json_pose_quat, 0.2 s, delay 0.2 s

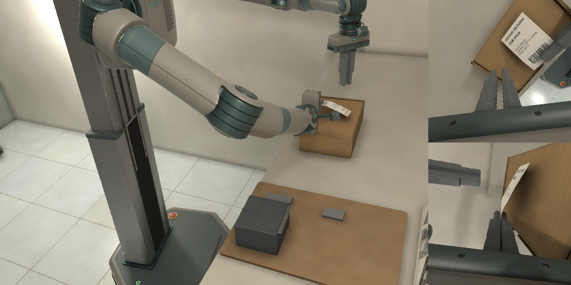R 594 119 121, 13 95 -29, -4 -28 -96, 0. L 672 201 165, 0 -5 -100, -80 -60 3, 10. Base. Camera 678 -1174 843, -29 78 -55, 96 28 -10
{"right": {"position": [0.594, 0.119, 0.121], "rotation": [0.596, -0.800, 0.054, -0.041], "gripper": 0.000}, "left": {"position": [0.672, 0.201, 0.165], "rotation": [0.023, 0.895, -0.444, 0.010], "gripper": 0.010}, "base": [0.000, 0.000, 0.000]}

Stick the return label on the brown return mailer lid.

{"right": {"position": [0.594, 0.119, 0.094], "rotation": [0.595, -0.801, 0.054, -0.042]}, "left": {"position": [0.686, 0.135, 0.126], "rotation": [0.003, 0.895, -0.445, 0.007]}}
